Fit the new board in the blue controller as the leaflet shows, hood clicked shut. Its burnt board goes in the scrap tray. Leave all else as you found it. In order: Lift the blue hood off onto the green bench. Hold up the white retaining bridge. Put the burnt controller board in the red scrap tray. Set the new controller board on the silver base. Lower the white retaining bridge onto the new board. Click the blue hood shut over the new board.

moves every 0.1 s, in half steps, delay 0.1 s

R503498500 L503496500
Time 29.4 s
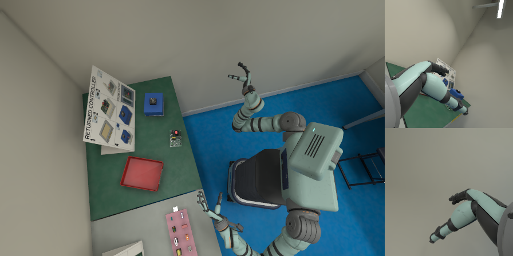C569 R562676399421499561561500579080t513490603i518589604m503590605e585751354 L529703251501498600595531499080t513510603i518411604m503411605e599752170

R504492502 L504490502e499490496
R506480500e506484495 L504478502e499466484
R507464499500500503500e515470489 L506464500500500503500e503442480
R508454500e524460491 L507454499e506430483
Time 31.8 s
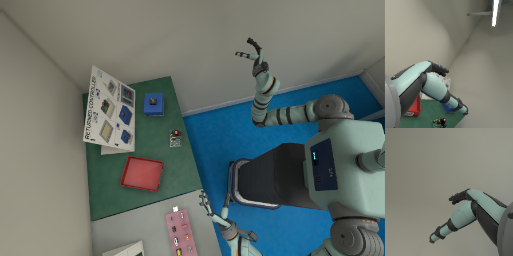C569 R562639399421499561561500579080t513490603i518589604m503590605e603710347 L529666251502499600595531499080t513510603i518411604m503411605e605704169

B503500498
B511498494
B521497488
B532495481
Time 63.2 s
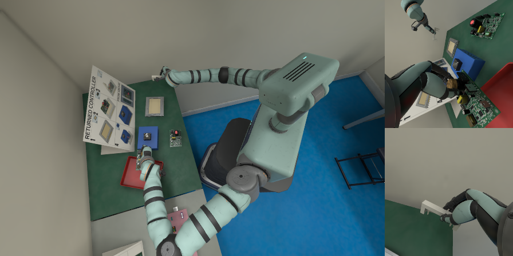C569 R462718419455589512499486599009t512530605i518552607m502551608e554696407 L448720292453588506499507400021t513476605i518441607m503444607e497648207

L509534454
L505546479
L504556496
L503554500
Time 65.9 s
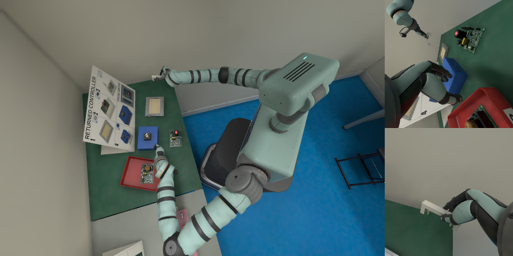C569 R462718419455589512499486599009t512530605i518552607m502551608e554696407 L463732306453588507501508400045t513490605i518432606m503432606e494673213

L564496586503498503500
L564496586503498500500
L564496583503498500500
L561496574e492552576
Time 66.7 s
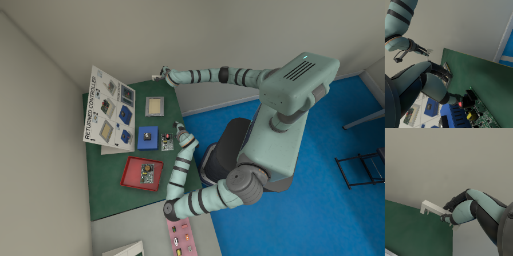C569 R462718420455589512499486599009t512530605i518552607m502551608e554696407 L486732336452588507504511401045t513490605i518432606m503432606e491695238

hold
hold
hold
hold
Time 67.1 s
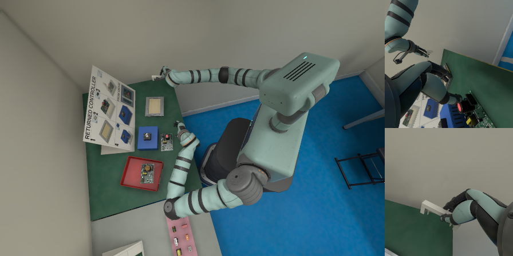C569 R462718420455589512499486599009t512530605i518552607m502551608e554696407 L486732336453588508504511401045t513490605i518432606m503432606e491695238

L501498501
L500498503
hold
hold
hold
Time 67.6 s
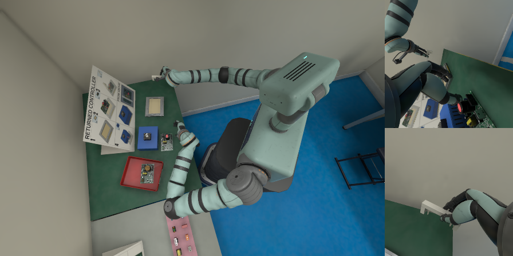C569 R462718420455589512499486599009t512530605i518552607m502551608e554696407 L486732336453588508504511401045t513490605i518432606m503432606e491695238

L492488494
L479480487
L458482476
L443492471501500501500
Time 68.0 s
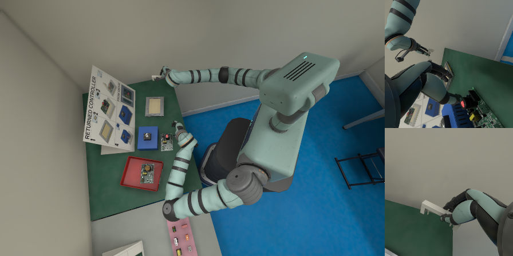C569 R462718420455589512499486599009t512530605i518552607m502551608e554696407 L481729334453588508504511401045t513490605i518432606m503432606e489690235

L453504476
L469512482
L486508491
hold
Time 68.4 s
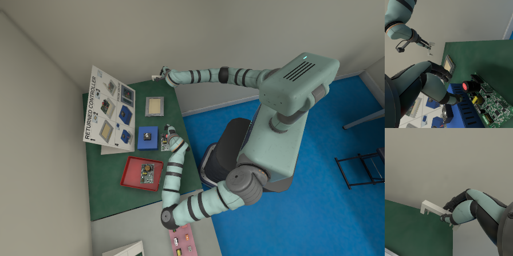C569 R462718419455589512499486599009t512530605i518552607m502551608e554696407 L473731330452588508504512401045t513490605i518432606m503432606e489687230

hold
hold
hold
L501508501497496500500
L503520503494492500500
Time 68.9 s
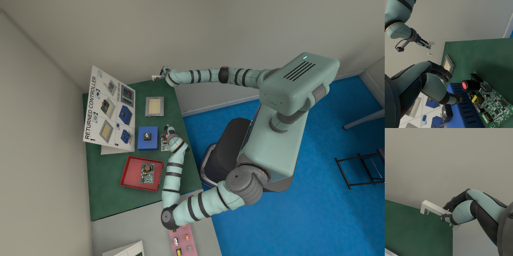C569 R462718419455589512499486599009t512530605i518552607m502551608e554696407 L473732330453588507505511401045t513490605i518432606m503432606e490688231

L503530503494492500500
L503534500
L503530500497498500500
L503522500
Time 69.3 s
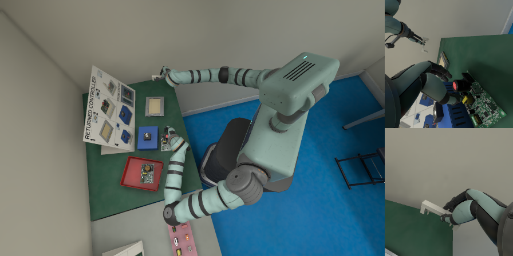C569 R462718419455589512499486599009t512530605i518552607m502551608e554696407 L473740330453588503509507401045t513490605i518432606m503432606e491693233

L501512499
hold
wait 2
Lt501488500i500507500m500507500
Lt501486500i500506501m500506501
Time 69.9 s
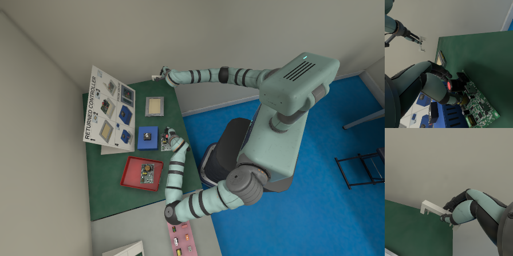C569 R462718419455589512499486599009t512530605i518552607m502551608e554696407 L473742330452588502509507401045t513490605i518432606m503432606e492694233

Lt501487500i500506501m500506501
Lt501492500i500506500m500506500
Lt501492499i500508499m500507499
Lt501490498i500509499m500508499
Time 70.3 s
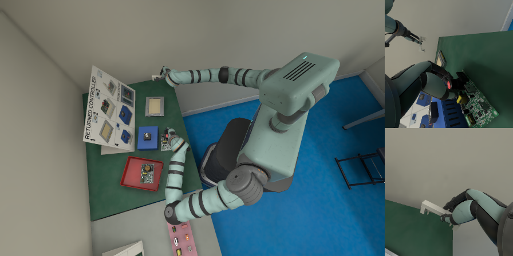C569 R462718419455589512499486599009t512530605i518552607m502551608e554696407 L473742330453588502509507401024t514477605i518439606m503441606e492694233

Li500509499m500507499
Lt500490498i499510498m500508499
Lm501508498
hold
Lt500489498
Lt499488497
L503494500
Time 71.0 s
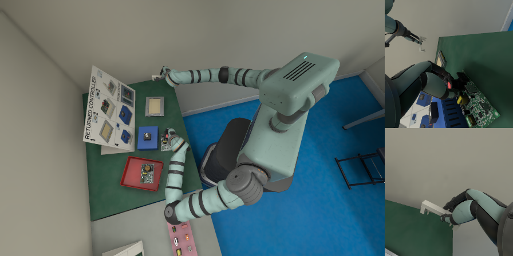C569 R462718420455589512499486599009t512530605i518552607m502551608e554696407 L473742330453588502509507401021t513477606i518442606m504444607e492694233

L503482500
L501464499
L500444500
L498426504
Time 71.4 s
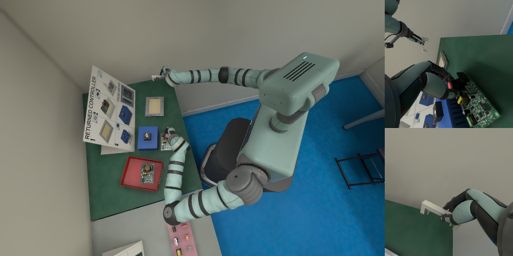C569 R462718419455589512499486599009t512530605i518552607m502551608e554696407 L473737330453588502509507401021t513478606i518443606m504445607e491692233

L493412510e470448509
L484404518e465440519
L473410533e465444533
L463422548500502500500
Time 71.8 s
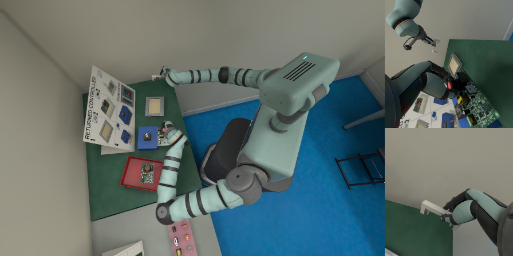C569 R462718419455589512499486599009t512530605i518552607m502551608e554696407 L469716334452588502509507401021t513478606i518443606m504445607e483679237

L454446565
L451472579
L453498588501502501500
L460516589501504501500
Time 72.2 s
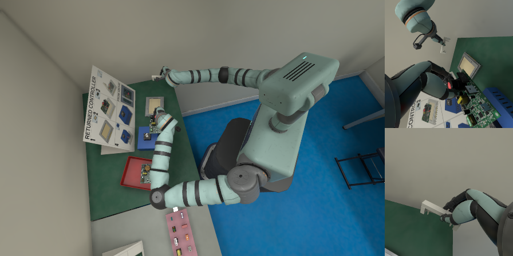C569 R462718420455589512499486599009t512530605i518552607m502551608e554696407 L458710351453588503507507401021t513478606i518443606m504445607e479675254

L467530588
L473540588501502501500
L480546587
L486550584501502501500
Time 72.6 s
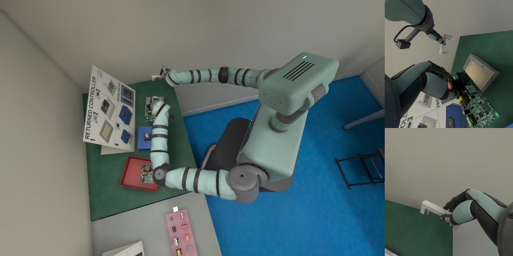C569 R462718420455589512499486599009t512530605i518552607m502551608e554696407 L452718371454588503506507400021t513478606i518443606m504445607e481678274

L492554582
L499550575503502503500
L502540555
L503526535
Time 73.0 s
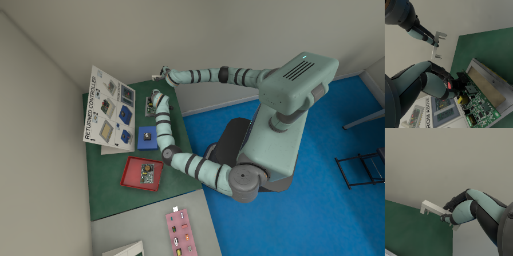C569 R462718420455589512499486599009t512530605i518552607m502551608e554696407 L450729387453588504505507400021t513478606i518443606m504445607e489681292

L504512516
L504502502
hold
hold
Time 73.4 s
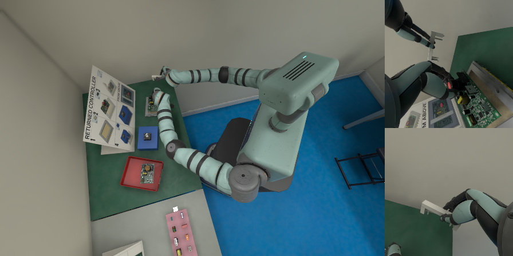C569 R462718420455589512499486599009t512530605i518552607m502551608e554696407 L451731390453588505505508400021t513478606i518443606m504445607e491681295

hold
hold
hold
L504496496
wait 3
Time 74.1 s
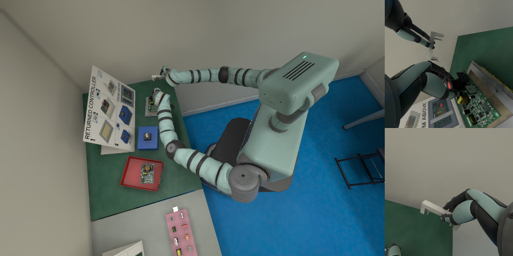C569 R462718420455589512499486599009t512530605i518552607m502551608e554696407 L451731390453588505505508400021t513478606i518443606m504445607e491682294

L503500497500500503500
L503504497500500506500
L503504497500500508500
L504506499501498510500
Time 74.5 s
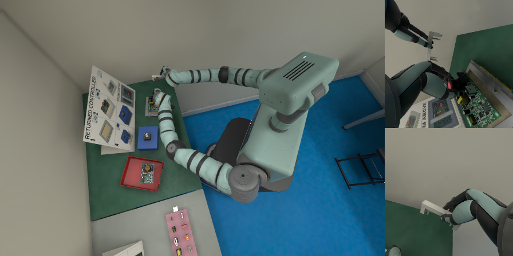C569 R462718420455589512499486599009t512530605i518552607m502551608e554696407 L451733390449586505504508400021t513478606i518443606m504445607e491683294

L504510499501498510500
L504512496
L503512494500500503500
L502508496
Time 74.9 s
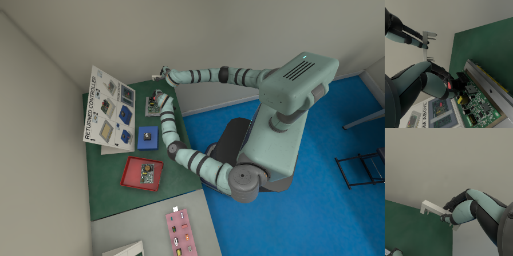C569 R462718420455589512499486599009t512530605i518552607m502551608e554696407 L451736390445584505505509400021t513478606i518443606m504445607e493685294

L507504493
L510500490
L504500493497500494500
L497502497493500490500
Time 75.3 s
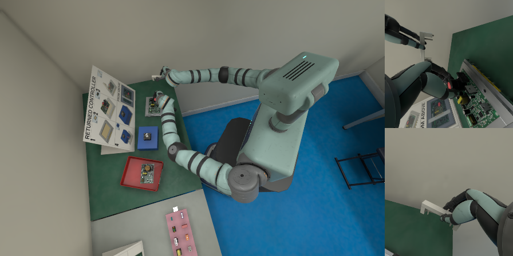C569 R462718420455589512499486599009t512530605i518552607m502551608e554696407 L452737389447584504505508400021t513478606i518442606m504445607e493686294

L494504500495500491500
L497502500496500493500
L500498500
hold
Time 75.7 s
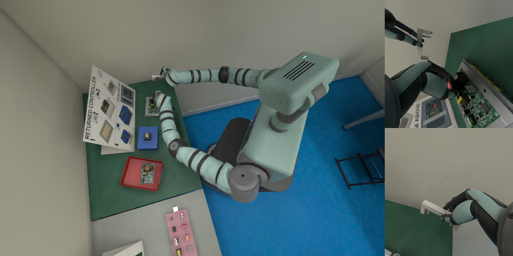C569 R462718420455589512499486599009t512530605i518552607m502551608e554696407 L451738389451587501505504400021t513478606i518443606m504445606e494684297

hold
L500500497t499496499i500506499m500505499
Lt500499500i500502500m500501500
Lt501500500i500499500m500499500
L502496496t501500500i500498500m500498500
L502484496t500501500i500497500m500497500
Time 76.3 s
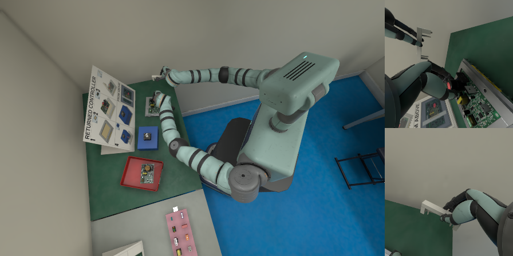C569 R462718420455589512499486599009t512530605i518552607m502551608e554696407 L451738389451587501505504400024t513480606i518442606m504444607e494684297

L503468497t500502500i500497500m500497500
L503458497501498499500t500505499i500495499m500495499e487478495
L499454496503496497500t500508499i500492499m500491499
L479452489506490495500t500509499i500492499m500490499
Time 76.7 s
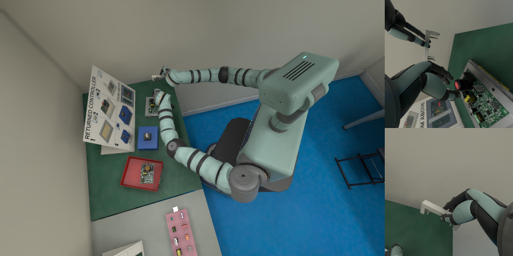C569 R462718420455589512499486599009t512530605i518552607m502551608e554696407 L450731389452588501507505400034t513484605i518436606m503439606e491680296

L455450484509484492500t500506499
L432450474510478488500i500498500
L418452465512474486500m500499500
L418456459513472488500
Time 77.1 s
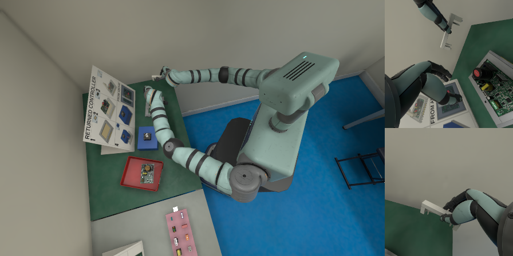C569 R462718420455589512499486599009t512530605i518552607m502551608e554696407 L436721385460592501523511403046t513490604i518431605m503431606e488675295

L422460455515472486500
L431466452515470486500i500501500
L442472453515470486500
L455474455515470486500
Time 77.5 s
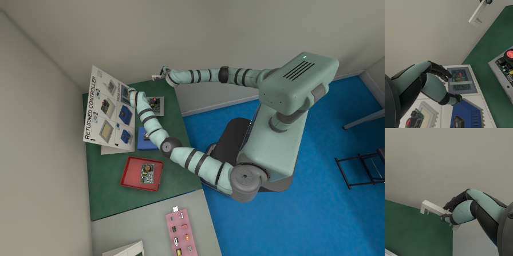C569 R462718420455589512499486599009t512530605i518552607m502551608e554696407 L420714375470595503545517412045t513490604i518432605m503431606e487670294

R502496496 L463476455515470486500
R500490489 L472480452515470486500
R497486476497500500500 L480482453515470486500
R490490449 L487484451515472486500
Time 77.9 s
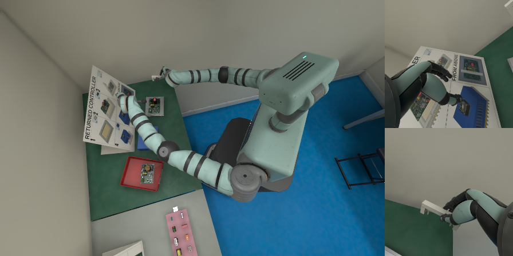C569 R461717417455589511499487599009t512530605i518552607m502551608e553695406 L413711366480598508566520427045t513490604i518432605m503431606e483669288

R487498425497498500500 L494486453515472486500
R483506409496498501500 L502488452515470486500e486506450
R481514400 L509490451515470486500e488506446
R479516399497498503500 L517494451516472485500
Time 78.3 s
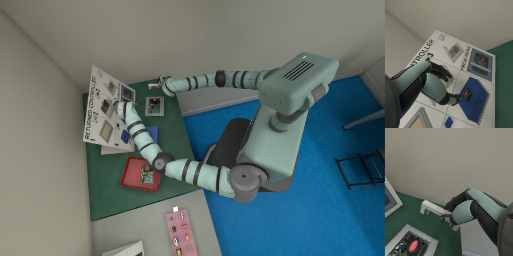C569 R457720398455589509498489599009t512530605i518552607m502551608e547695397 L413709356487598515582519446045t513490604i518432605m503431606e480671275

R481518403496498501500 L524496450515472484500
R484516419496498501500 L536498450515470484500
R488514437 L543502449515470484500
R496516463 L553506448513472485500
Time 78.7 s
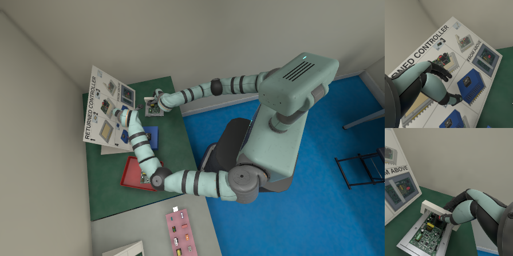C569 R452724380454589506497492600009t512530605i518552607m502551608e541696384 L419709345494597525594514468045t513490604i518432605m503431606e479676261

R499516484499500501500 L563512447513472485500
R502524496 L574522447515472484500
R504528502 L581530449513474485500
R504518502 L579542456512476486500e524532444
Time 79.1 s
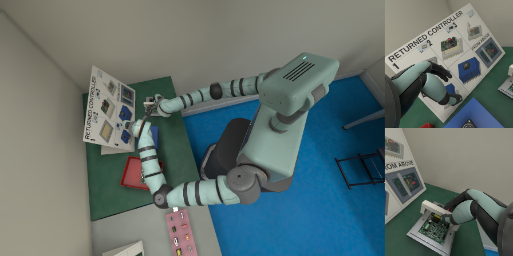C569 R452730378454588506497492600009t512530605i518552607m502551608e542698380 L434714333498594535599506490045t513490604i518432605m503431606e483683245

L571552464509478486500
L547550477506484489500
L524540491506490492500
L510522499
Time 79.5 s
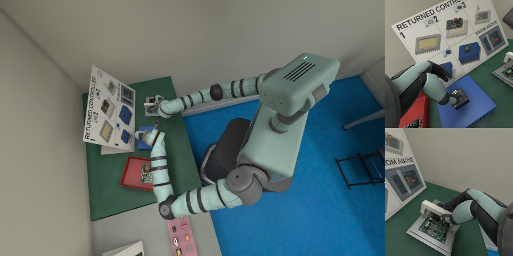C569 R452731378454588506497492600009t512530605i518552607m502551608e542698380 L444724328500591541600498503045t513490604i518432605m503431606e487689238

hold
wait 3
R504496502
R504496504 L504496504
L504496504500498500500
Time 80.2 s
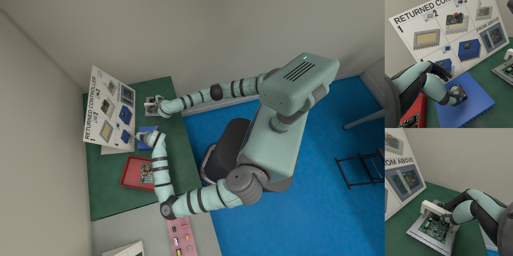C569 R452731378454588506497492600009t512530605i518552607m502551608e542698380 L444725328501591541600498503045t513490604i518432605m503431606e488690239

hold
hold
R504508499499498501500e501502501 L501508499t500502500i500497500m500498500
R506520500e504506499 L503522497t500507500i500492500m500493500
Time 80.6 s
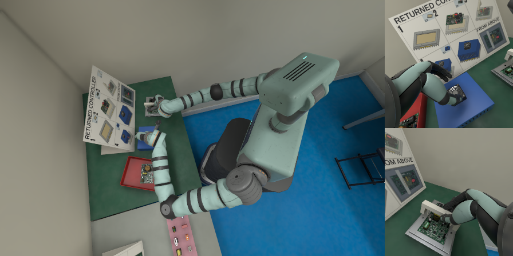C569 R452731379454588506497492600009t512530605i518552607m502551608e542698380 L445725328501591541600497504045t513490604i518432605m503431606e488690239

R506524500e504510493 L504530499
R506522500501500501500e503508492 L504532499
R503514500 L503530500
R503504500 L503522500
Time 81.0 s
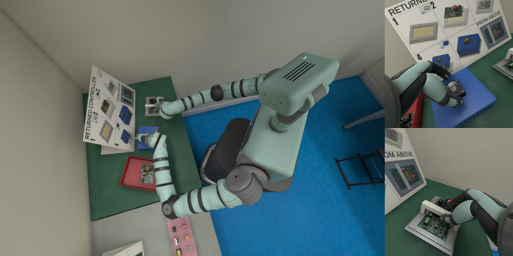C569 R452736378453588505496492600009t512530605i518552607m502551608e544700380 L445733328501591541600497504059t513496604i518424605m503425606e490693239

R504504502 L504510502
R504506502
R501504501
hold
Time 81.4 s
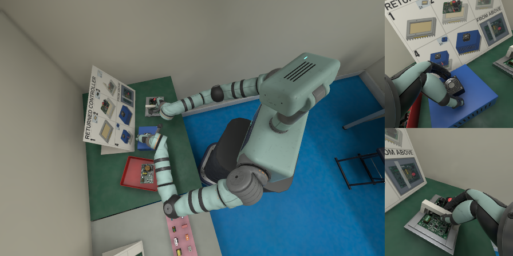C569 R452738378452588505496492600009t512530605i518552607m502551608e544700379 L445735328500591541600498504060t513497604i518424605m504424605e490694239

hold
R501496501
R501488501
R501482501
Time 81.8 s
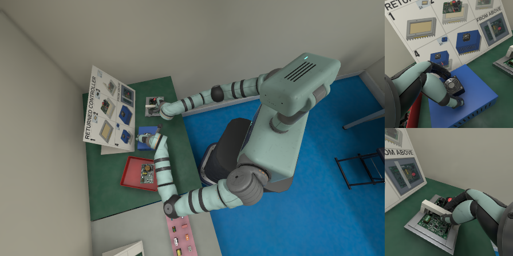C569 R452737378453588505496492600009t512530605i518552607m502551608e544700379 L445735328500591541600498504059t513497604i518424605m504425605e490694239

R503480500 Lm499500500
R504486502
hold
L503500500
